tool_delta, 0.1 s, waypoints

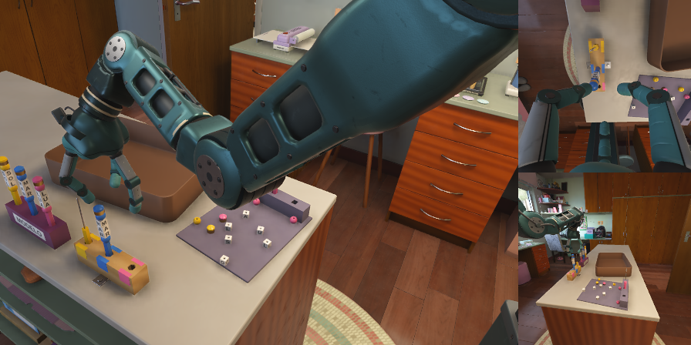R -243 420 536, 0 100 0, 88 0 47, 68, tips 0 -31 152, 27 15 152, -56 33 153. Base. Camera 614, 3 56 83, 100 -6 0

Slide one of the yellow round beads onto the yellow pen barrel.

R518567498500500501501t500500500i500500500m500500500 B500500500
